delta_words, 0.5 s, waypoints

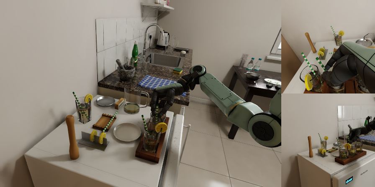R 105 381 580, -26 68 -68, -93 2 38, 0, tips 19 44 148, 22 68 150, 8 53 82, -14 50 73. Camera 527, 4 45 89, 100 -9 0

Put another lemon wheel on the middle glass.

R right 0 open 5t500495500i499506500m500500502r500500501
